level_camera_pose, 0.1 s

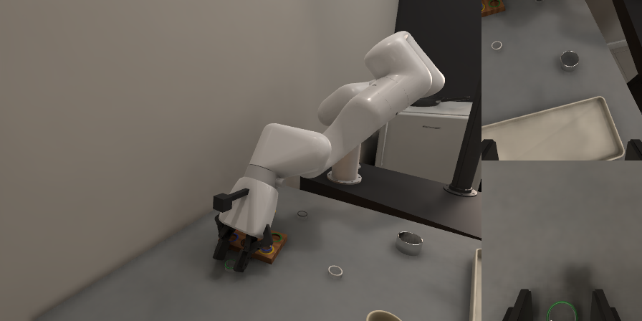R -35 351 415, -42 75 -51, -77 0 63, 46. L 422 165 266, -34 74 58, 83 -4 55, 89. Camera 385, -2 35 94, 100 5 0
R491588354458575449423500563046 L606541317466574558583496555089

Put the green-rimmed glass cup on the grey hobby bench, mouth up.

R491587354
